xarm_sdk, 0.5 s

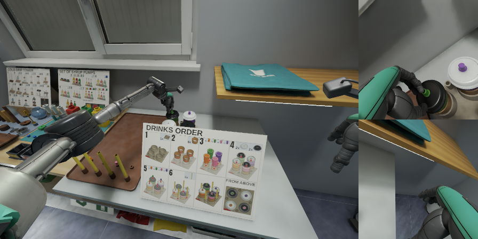R 422 -286 296, 1 0 -100, 89 -46 0, 96, tips 15 -12 123, 21 106 124, 4 106 125, -13 107 122, -28 104 102. L 719 255 158, 4 -2 -100, -100 -9 -3, 22, tips 15 -27 124, 23 -62 124, 7 -67 125, -10 -40 66, -21 -39 59. Base. Camera 119 22 553, 77 23 -59, 27 -96 -2
right.set_servo_cartesian([421.9, -286.1, 295.7, 179.7, -0.2, 62.9])
right.set_gripper_position(850)
right.move_thumb(15.0, -12.0, 123.1)
right.move_index(21.1, 105.6, 124.2)
right.move_middle(4.0, 106.3, 125.3)
right.move_ring(-12.5, 106.7, 121.6)
right.move_little(-28.1, 104.4, 102.2)
left.set_servo_cartesian([718.6, 254.8, 158.1, -178.1, -1.3, -85.2])
left.set_gripper_position(196)
left.move_thumb(14.8, -27.3, 124.0)
left.move_index(23.0, -62.4, 123.8)
left.move_middle(6.6, -66.5, 125.0)
left.move_ring(-10.0, -40.1, 66.0)
left.move_little(-21.2, -39.5, 59.2)
base.move(0.0, 0.0, 0.0)

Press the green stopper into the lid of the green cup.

right.set_servo_cartesian([426.1, -284.4, 294.8, 179.9, 0.0, 62.9])
left.set_servo_cartesian([678.4, 280.6, 176.0, -180.4, -0.2, -88.3])
left.set_gripper_position(263)
left.move_thumb(14.8, -26.4, 124.0)
left.move_index(24.3, -72.4, 126.5)
left.move_middle(6.6, -67.0, 125.1)
left.move_ring(-10.1, -40.1, 66.0)
left.move_little(-21.7, -39.5, 59.3)
base.move(0.4, 0.1, 0.0)
